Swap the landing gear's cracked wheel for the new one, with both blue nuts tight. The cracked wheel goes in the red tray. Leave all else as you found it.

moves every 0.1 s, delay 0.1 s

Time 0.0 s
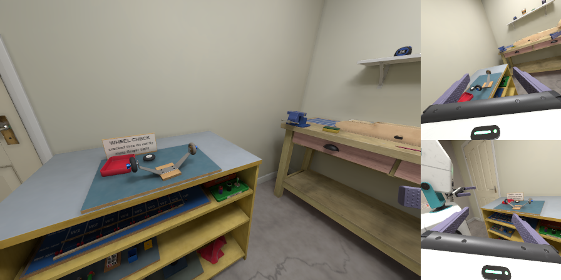C522 R561529272406507535535533588128e624600247 L434519279554507584580525446128e380585201

hold
R500498500 L500498500
R500494500e500494500 L500494500e500494500
R500488500e499488500 L500488500e501488500
R500483500e499483500 L500483500e501483500
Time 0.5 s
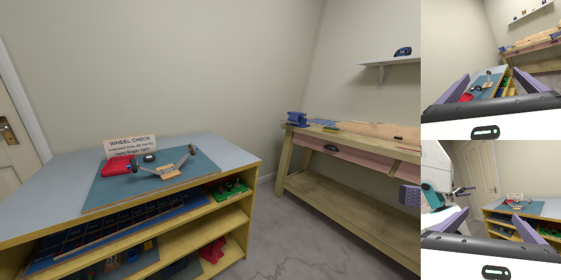C522 R561529272406507535535533588128e624599247 L434519279554507584580525446128e380584201

R500478500e501478500 L500479500e499478500
R500474500e504474501 L500474500e497473500
R500475500e504475501 L500474500e497474500
R500479500e500480500 L500479500e500479500
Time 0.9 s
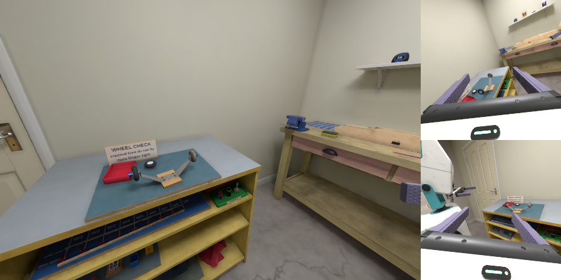C522 R561527272406507535535533588128e625598248 L434517279554507584580525446128e379582201

R500479500e499480500 L500480500e500480500
R500479500e500479500 L500479500e500479500
R500480500e499481500 L500480500e500480500
R500481500e499481500 L500480500e501481500
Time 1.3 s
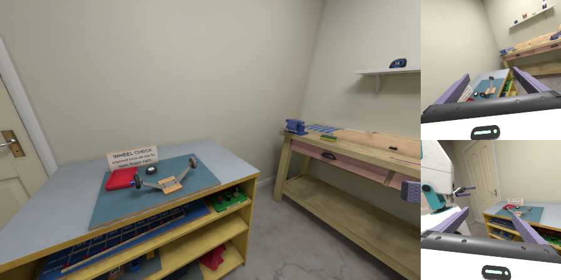C522 R561527272406507535535533588128e625598248 L434517279554507584580525446128e379582201

R500480500e499480500 L500480500e500480500
R500479500e500479500 L500479500e500480500
R500480500e499480500 L500480500e500480500
R500479500e500480500 L500479500e500480500
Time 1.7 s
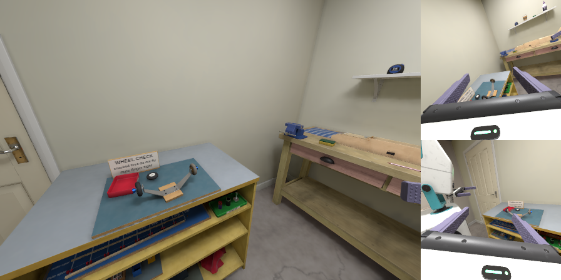C522 R561527272406507535535533588128e625598248 L434517279554507584580525446128e379582201

R500479500e500479500 L500479500e500480500
R500479500e500479500 L500479500e500479500
R500480500e499480500 L500480500e500480500
R500482500e498482499 L500482500e501482500
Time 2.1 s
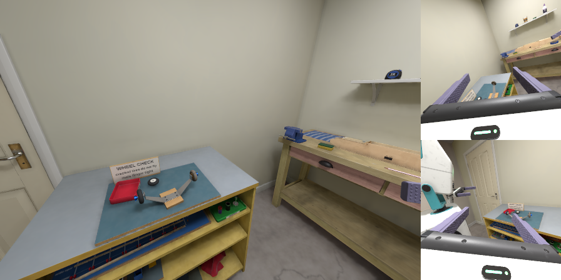C522 R561527272406507535535533588128e625598248 L434517279554507584580525446128e379582201

R500485500e495486498 L500485500e503486500
R500490500e495491499 L500490500e504492500
hold
hold
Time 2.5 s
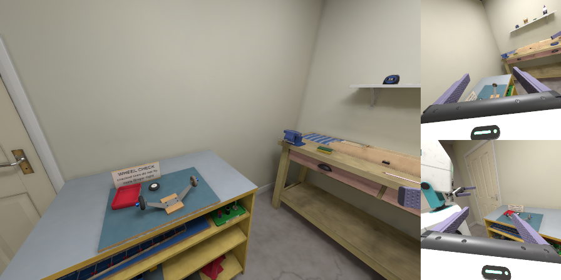C522 R561529272406507535535533588128e623600247 L434520279554507584580526446128e381585201

hold
hold
hold
B500500499
B500500491
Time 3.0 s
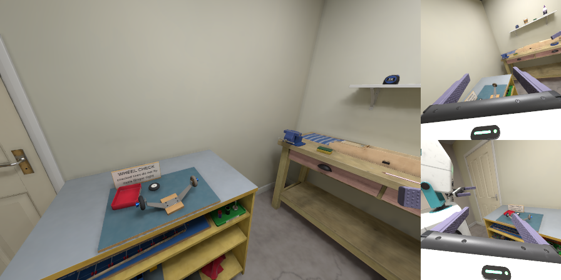C522 R561529272406507535535533588128e624600247 L434519279554507584580525446128e380585201

B500500477
B500500462
R501500500 B500500449
L501500501 B500500439
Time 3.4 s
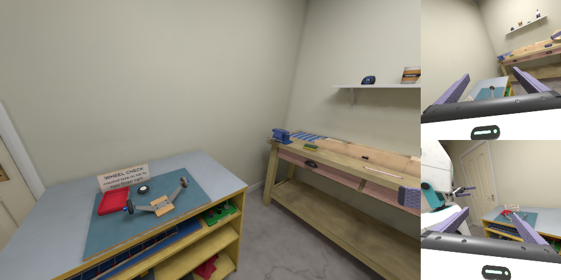C522 R561529272406507535535533588128e624600247 L434519279554507584580525446128e380585201

B500500432
B500500429
B500500429
R500500499 B500500433
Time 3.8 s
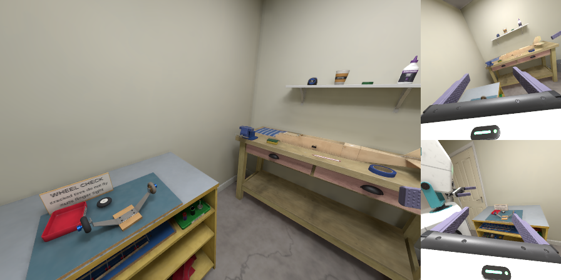C522 R561529272406507535535533588128e624600247 L434519279554507584580525446128e380584201

B500500440
B500500450
B500500463
B500500478
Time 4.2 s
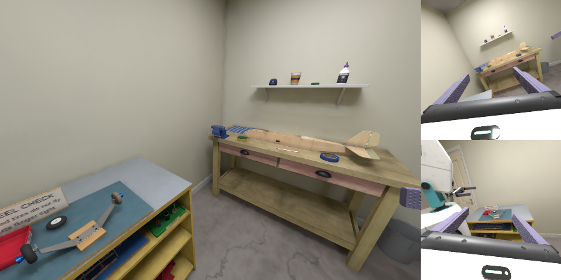C522 R561529272406507535535533588128e624600247 L434519279554507584580525446128e380584201

R499500501 L499500499 B501500492
B507500500
B518500501
B530500500
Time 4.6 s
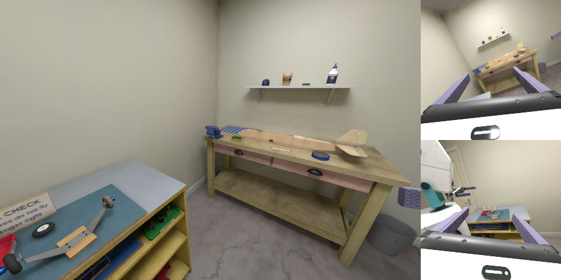C521 R561529273406507535535533588128e623600248 L434519279554506584580526446128e380585201

B541500499
B549500499
B556500499
B561500500
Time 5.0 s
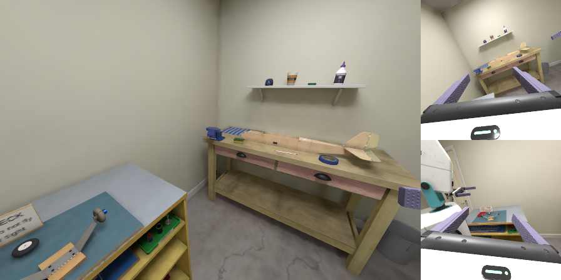C521 R561529272406507535535533588128e624600248 L434519279554507584581526446128e380585201

B565500500
B566500499
B565500499
B561500499
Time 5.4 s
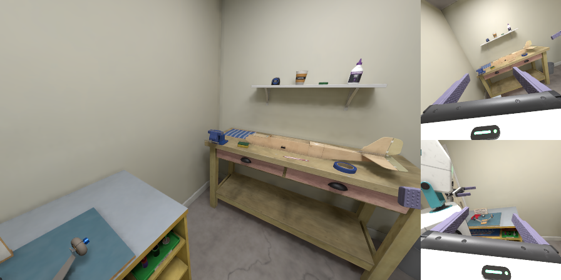C522 R561529272406507535535533588128e624600247 L434519279554507584580525446128e380585200

B556500500
B550500500
R500499499 B541500500
B531500499
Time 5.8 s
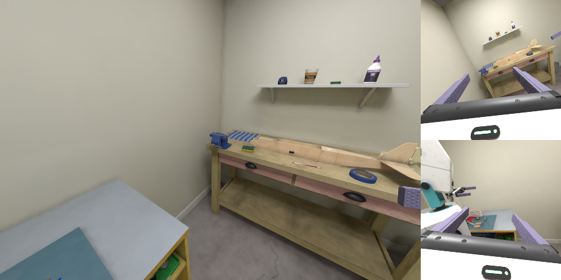C522 R561529272406507535535533588128e624599247 L434519279554507584580525446128e381585200

B520500499
B510500500
L500499498 B502500504
B499500511
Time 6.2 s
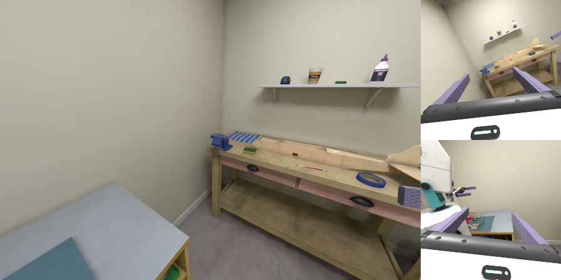C522 R561529272406507534535533588128e624599247 L434519279554507584580525446128e380585200

B499500521
B500500530
B501500539
L499500499 B501500547
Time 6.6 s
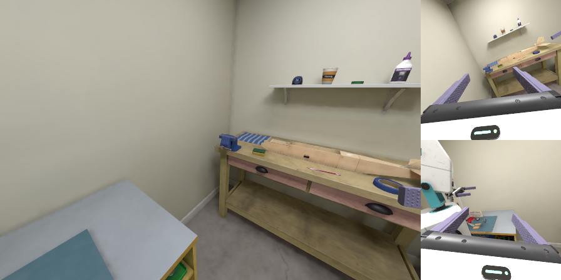C522 R561529272406507535535533588128e624599247 L434519279554507584580525446128e380585201

B500500555
R499500500 B500500562
B500500567
R500500501 B500500572
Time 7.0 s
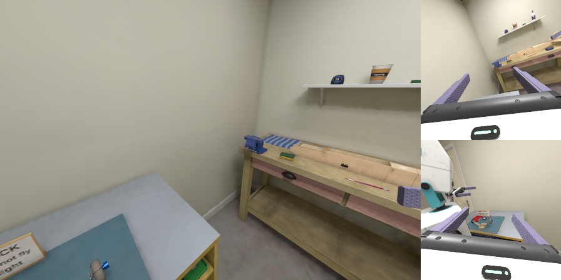C521 R561529273406507534535533588128e624600247 L434519279554507584580525446128e380585201

B500500576
R500500500 B500500579
B500500580
B500500581
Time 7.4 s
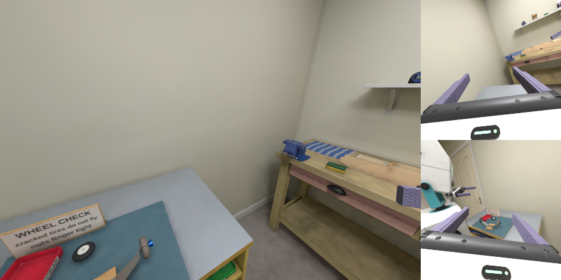C522 R561529273406507534535533588128e624600247 L434519279554507584580525446128e381585201

B500500580
B500500578
R500500500500500500500 B500500575
B500500572
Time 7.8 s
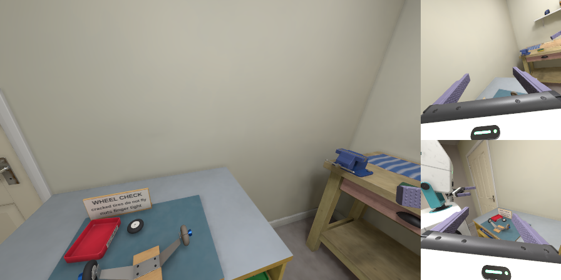C522 R561529273406507534535533588128e624600247 L434519279554507584580525446128e381585201

B500500567
B500500561
B500500553
B500500546
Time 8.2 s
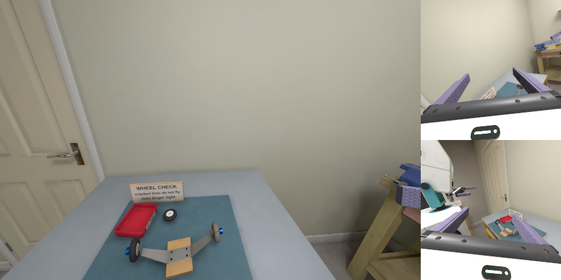C522 R561529273406507534534533588128e624600247 L434519279554507584581525446128e381585201

B500500538
R501500499 B500500529
B500500520
L501500501 B500500511
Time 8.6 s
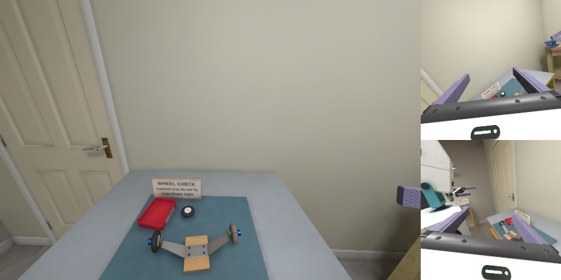C522 R561529272406507534535533588128e624600247 L434519279554507584580525446128e381585201

hold
hold
hold
hold
R499501503498500500460 L499502503498500497462
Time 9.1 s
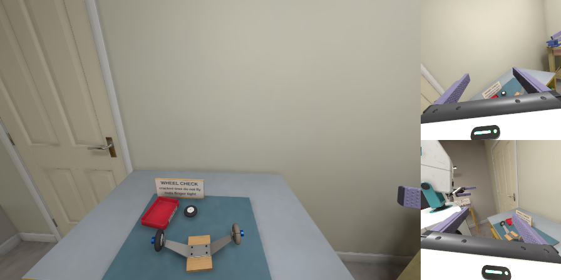C522 R561529272406507534535533588128e624600247 L434519279554507584580525446128e380585201

R499502506495499501460 L499504507496500494500
R498503510492499502460 L498507511494499490500
R497504513490498502500 L498508514492499487500
R496506515488498502500 L498510515490499485500
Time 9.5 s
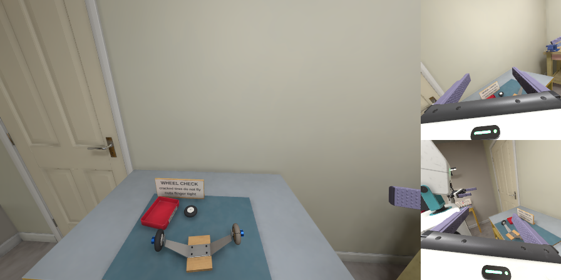C522 R560530276406508532533541585120e624599246 L433521283554506584583512446103e381586199

R496508517487498502460 L499511516489499485500
R497511519486498502460 L500512516490499485500
R498512520486499502471 L502512516490499485500
R497514521487499502500 L504514516489500485500
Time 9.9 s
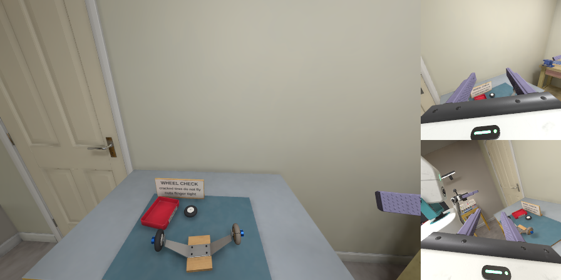C522 R558534283404512527528558576040e626598243 L433526290555506583583485446090e382587198

R497516521487498503500 L505515516489500485500
R498518522486498503500 L507516516489499485500
R498519522486499502500 L510517515489499486500
R498521522486499502500 L512518515489500486500
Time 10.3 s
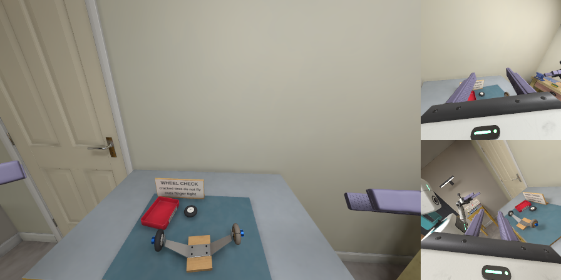C522 R557541293403513521524574563040e627597241 L436533297556507582576457452090e382586196

R498522523486498502500 L513518515488500486500
R498524523487498502500 L515519515488500486500
R498525522487498502500 L517520515488500486500
R497525522486499502500 L519521515488500487500
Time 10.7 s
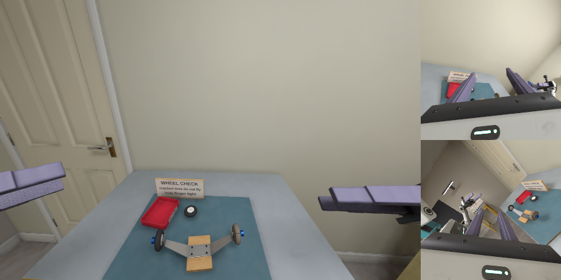C522 R556551303402514514519586547040e628596241 L442541303558509581564434461090e380582195

R497526522486499502500 L520522515487500487500e489474502
R497527521486498502500 L522522514487501487500e487467505
R497526520487498502500 L524522513487501487500e486461509
R497525519488499502500 L522521512488500489500e490470515
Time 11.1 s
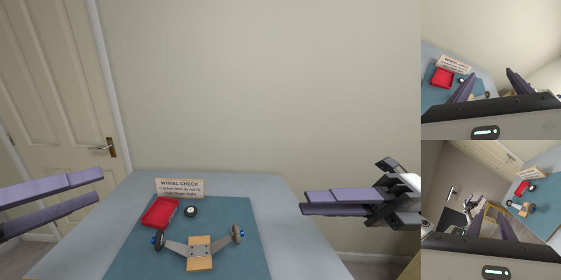C521 R554563312401513508515595528040e629594244 L451551310561512578549416475090e374568197

R497523516489499502500 L521519511489500490500e496494521
R496523515489499501500 L523519511489500490500e504523529
R495526516488498501500 L527523511487501489500
R495528517487498502500 L531525511485501489500
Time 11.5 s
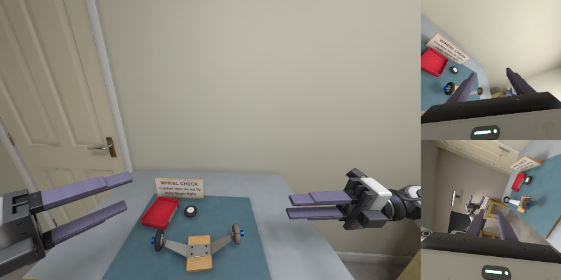C521 R552573319401512503512599512040e629592248 L461559315564515576534407490090e376575209

R494528516486498502500 L534526511484501489500
R493528514486498502500 L535526511484501490500
R493528513486499502500 L535526509485501490500
R492528512486499502500 L535525508484501490500
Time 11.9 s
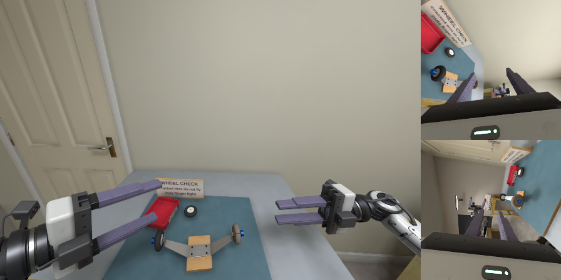C522 R550586326400508497508599491040e627594255 L476571320568520570518402511090e386592224

R491527510486498502500 L536525507484501491500
R490527508487498502500 L537525507484501492500e529521526
R489526506487498502500 L537526506483500492500e529518523
R489523504487498502500 L536525505483500493500
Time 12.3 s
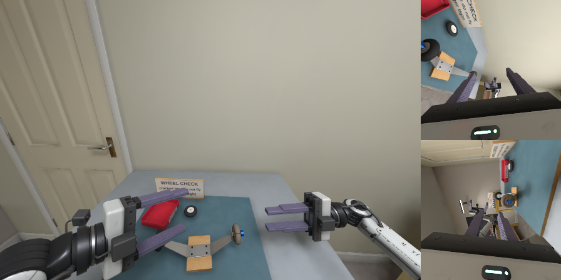C522 R545598330400504493506595471040e621597260 L492582324572527564504406534090e399602236

R490520502489499501500 L535524503483501494500
R491516502491499501500 L533524502483501494500
R494511501494499501500 L530524501482500495500
R497507500496500500500 L525523500482500496500
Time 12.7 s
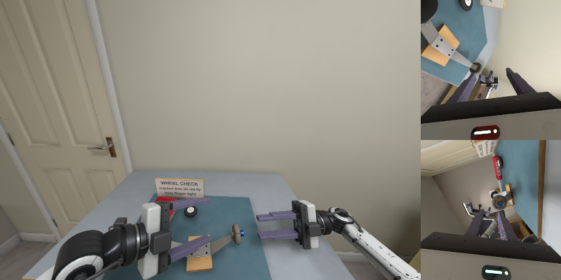C522 R541606331400500490504590456040e617600263 L507593326576535555496418558090e411608243

R499503500 L520520498483500497500
L515517498486500498500
L510512499490500499500
L506507499494500500500
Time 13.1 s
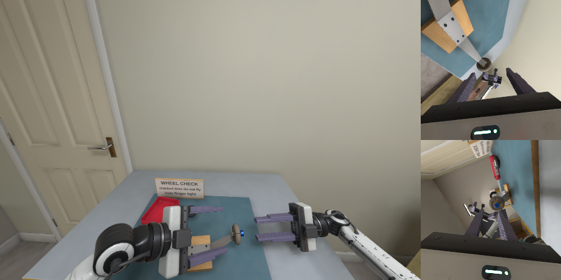C522 R541607331400500490505589454040e617600263 L515601326578543546492434575090e418609247

L502503499497500500500
hold
hold
R495505501500500500488 L503508503500500500484
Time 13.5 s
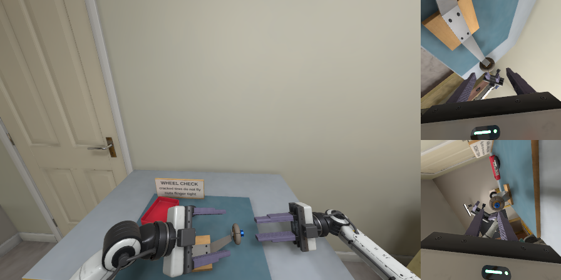C522 R541607331400500490505589454040e617600263 L516602325578545544492437578090e418609248

R490511503 L508515507
R487514504500499501500 L512520510
R486513503 L513521511501500500500e509503502
R487509502 L514518509
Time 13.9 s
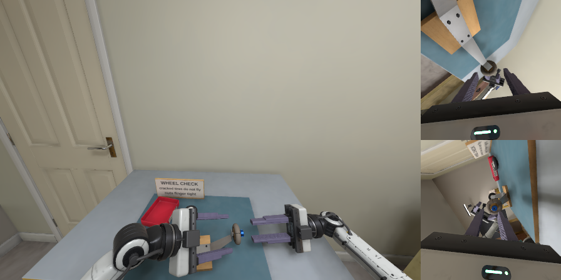C522 R536611332401499490504589454040e613603265 L520609329578545544492437578074e422610248

R489505500 L513512509
R494502500 L513509507
L511507506
L506504503
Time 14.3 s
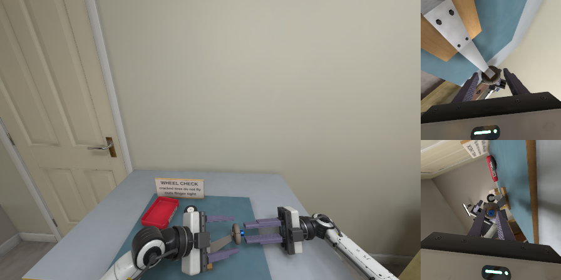C522 R533613332401499490504589454028e612604265 L525614332578544544492437577074e427611250

hold
L500500500
L500500500500500500473
hold
hold
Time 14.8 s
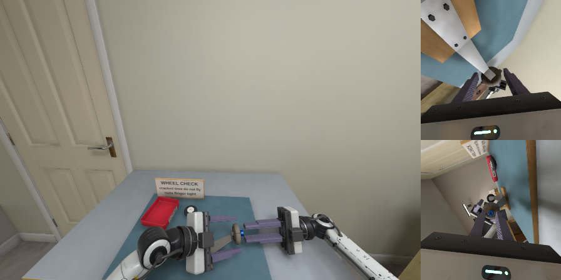C522 R533613332401499490504589454028e612604265 L526615333578544544492437577074e427611250

hold
hold
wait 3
R496500499
R492500498
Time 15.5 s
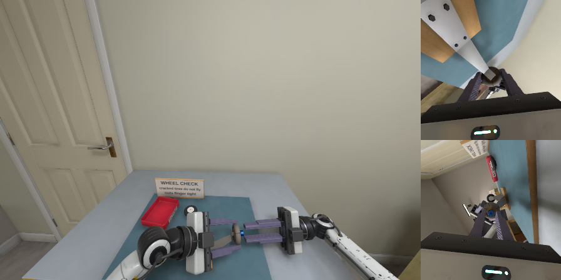C522 R533613332401500490504589454028e612604265 L526615333578544544492437577058e427611250

R490500498500500499500
R492500499
R495500500
hold
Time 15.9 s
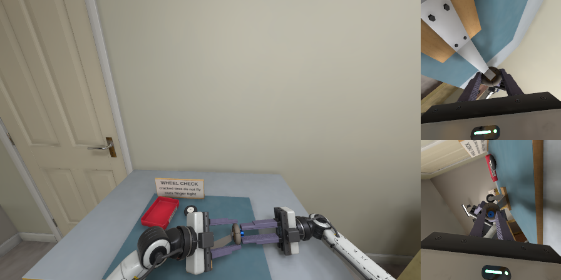C522 R529613331401500490505589454028e611605265 L526615333578544544492437577058e427611250

hold
R501500500500501500481
hold
hold
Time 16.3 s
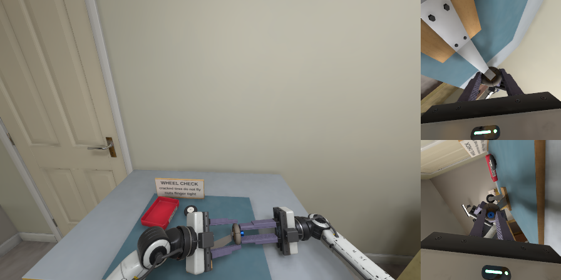C522 R529613331400500490505589454028e611605265 L526615333578544544492437577058e427611250

hold
hold
hold
R500500500504500501500
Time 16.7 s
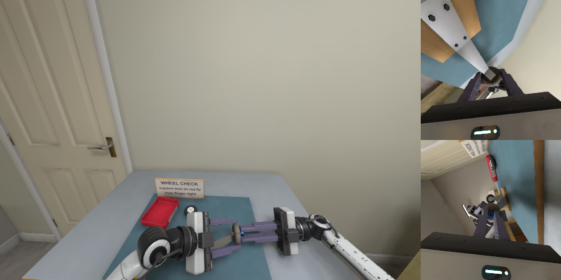C522 R529613331400500490505589454018e611605265 L526615333578544544492437577058e427611250

R500500500523500502500
R500500500544500504500
R499500500554500505500
R500500500555499505500
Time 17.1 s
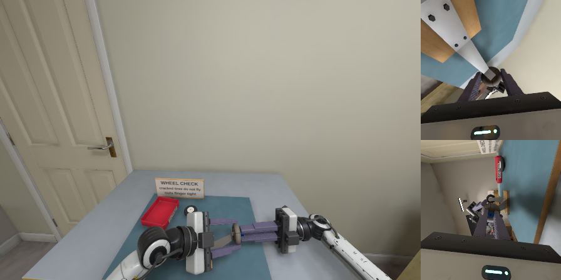C522 R529613331400500490501600496018e608608264 L526615333578544544492437577058e427611250

R500500500555499505500
R500500500556500505500
R499500500556500505500e485510498
R499499500555500505500
